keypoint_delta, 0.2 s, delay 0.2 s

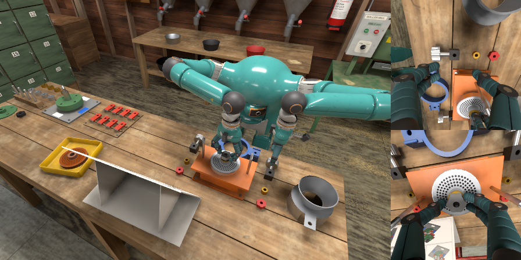R 115 587 537, -1 100 1, 85 1 -53, 34, tips 0 -27 145, 12 22 146, -12 27 147. L 297 580 523, 0 100 0, -45 0 -89, 61, tips 0 40 145, 12 -38 147, -12 -38 147. Base. Camera 726, 0 66 76, 100 1 0

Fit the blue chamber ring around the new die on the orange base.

R498468509470500506529500493t500486500i500518500m500512500 L491510537498500497502499505t500500500i500500500m500500500 B500500500
